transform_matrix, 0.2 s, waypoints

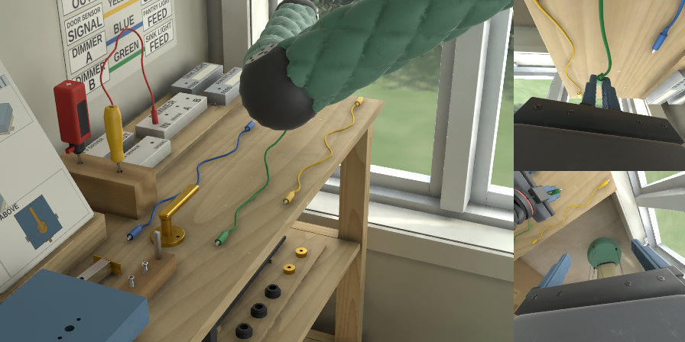R 637 -68 341, 0 0 -100, 0 -100 0, 110. L 774 65 80, 16 -35 -92, 98 15 12, 12. Camera -253 1356 795, 59 -65 -48, -75 -66 -2
right matrix: 1.000 -0.001 -0.002 0.637 -0.001 -1.000 -0.002 -0.068 -0.002 0.002 -1.000 0.341; gripper: 0.110
left matrix: -0.098 0.982 0.162 0.774 0.924 0.150 -0.352 0.065 -0.370 0.115 -0.922 0.080; gripper: 0.012

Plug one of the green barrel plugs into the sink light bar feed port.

right matrix: 1.000 -0.001 -0.001 0.638 -0.001 -1.000 0.000 -0.068 -0.001 0.000 -1.000 0.340
left matrix: 0.013 0.984 0.178 0.823 0.985 0.018 -0.170 0.069 -0.170 0.177 -0.969 0.090; gripper: 0.000
